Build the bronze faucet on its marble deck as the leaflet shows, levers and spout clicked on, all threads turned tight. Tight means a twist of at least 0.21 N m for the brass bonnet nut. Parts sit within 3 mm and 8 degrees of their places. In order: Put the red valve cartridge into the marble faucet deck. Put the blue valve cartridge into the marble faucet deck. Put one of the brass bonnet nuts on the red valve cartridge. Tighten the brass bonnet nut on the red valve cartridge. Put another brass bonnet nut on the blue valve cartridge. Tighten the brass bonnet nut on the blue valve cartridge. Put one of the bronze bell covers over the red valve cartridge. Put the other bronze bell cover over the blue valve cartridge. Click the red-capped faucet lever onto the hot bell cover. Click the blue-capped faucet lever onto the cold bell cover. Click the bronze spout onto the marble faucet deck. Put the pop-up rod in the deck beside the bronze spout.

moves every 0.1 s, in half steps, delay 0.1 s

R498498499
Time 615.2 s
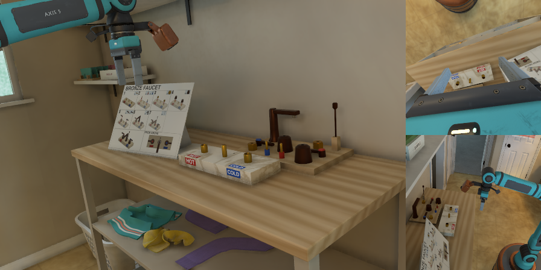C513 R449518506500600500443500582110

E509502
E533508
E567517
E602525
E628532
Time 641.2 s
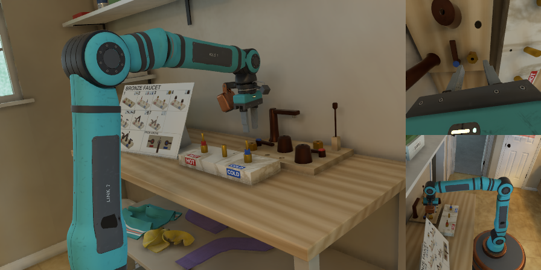C513 R538575551500600500442500419044

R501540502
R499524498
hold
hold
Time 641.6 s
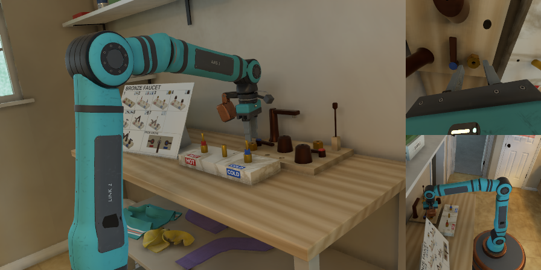C513 R538581551501600500449500414044

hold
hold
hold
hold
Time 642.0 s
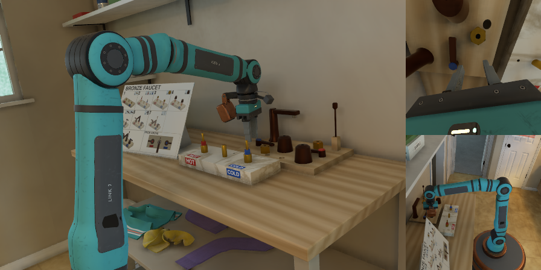C513 R538581551501600500448500414044

hold
hold
R507494489500500500495
R516492476500498500500
R534488452
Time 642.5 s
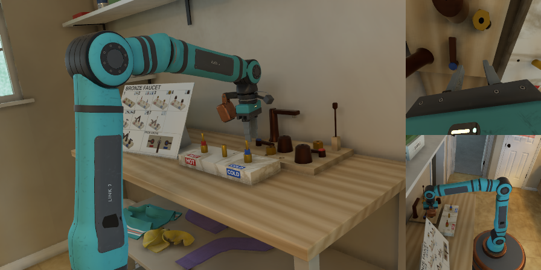C513 R538581551501600500448500414042

R546486433501496502500
R555484421
R557490423500496500500
R543502443
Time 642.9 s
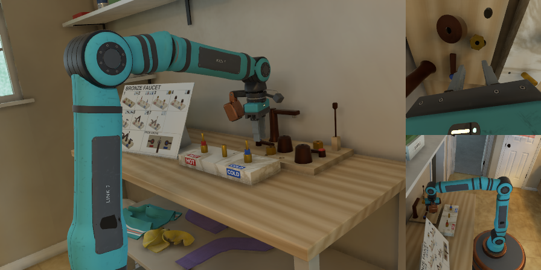C513 R545579541500600500450500413039

R524516466
R507516487
hold
R499500498
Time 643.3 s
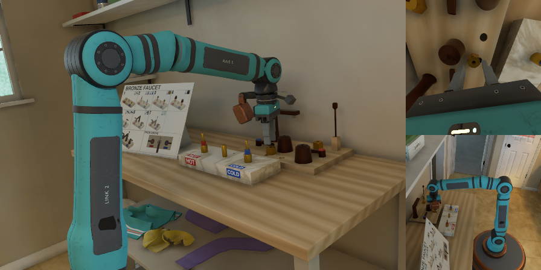C513 R551580534500600500451500413039

hold
hold
R499510498
R499522498
R499532498
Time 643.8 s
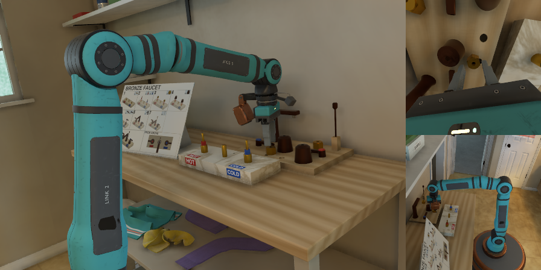C513 R551582534500600500451500413039

R500532500
R499522498
hold
hold
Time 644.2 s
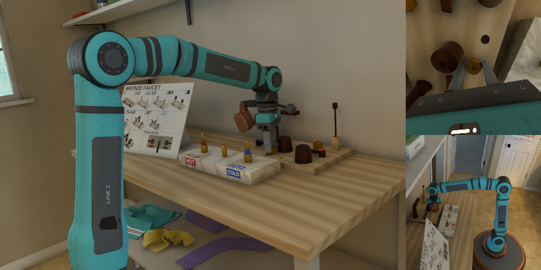C513 R551587534500600500451500413039

R497496499502500499479
hold
hold
hold
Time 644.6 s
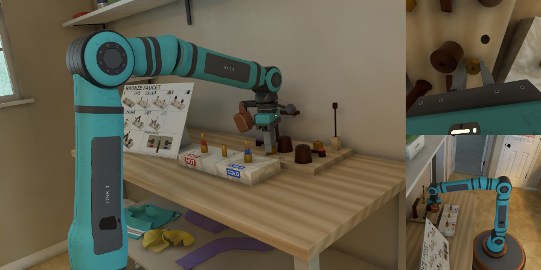C513 R551587534500600500451501413029

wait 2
R499484498
R499466498
R497434499
R491408500
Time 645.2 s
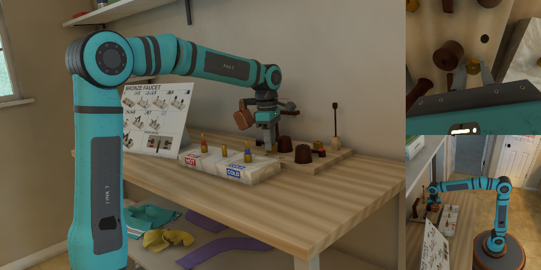C513 R551584534501600501451501413029

R474382503
R448370506
R411384513500498500500
R377412519
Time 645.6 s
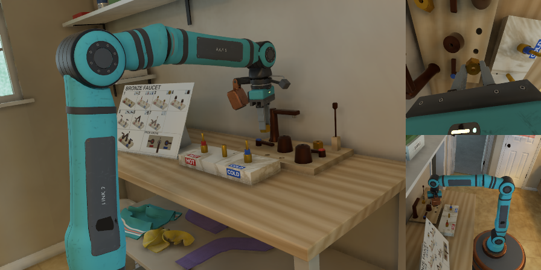C513 R546564535501600501451501413029

R355452524
R344476524
R341494526501498502500
R344504524
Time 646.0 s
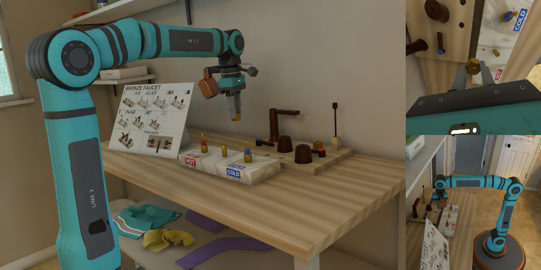C513 R518556539501600500452501412029

R359514522501498502500
R384524517
R426534510
R462536505
